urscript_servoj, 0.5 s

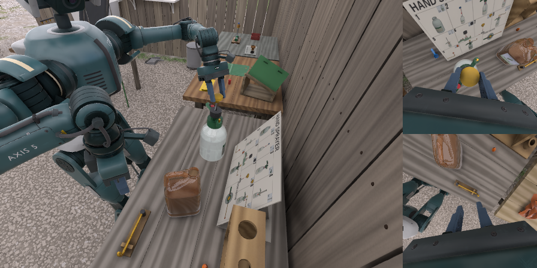R joints 105 76 -88 119 102 -103 5, 360 -333 338, -1 0 -100, 64 -77 -1, 31. L joints 91 43 -80 107 -95 78 -155, 501 115 326, 31 -27 -91, -64 -77 1, 40. Torso joints 436. Base. Camera 594 -553 746, -16 72 -68, 97 25 3
servoj([1.8302, 1.3259, -1.5290, 2.0814, 1.7820, -1.7986, 0.0858]) # right
rq_move(183) # right
servoj([1.5930, 0.7527, -1.3889, 1.8604, -1.6605, 1.3672, -2.7135]) # left
rq_move(162) # left
set_torso([0.436])
set_base([0.000, 0.000, 0.0000])

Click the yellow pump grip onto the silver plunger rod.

servoj([1.8302, 1.3250, -1.5291, 2.0802, 1.7821, -1.7988, 0.0855]) # right
servoj([1.5861, 0.7528, -1.3908, 1.8608, -1.6666, 1.3615, -2.7134]) # left
rq_move(253) # left
set_base([0.000, 0.000, 0.0001])
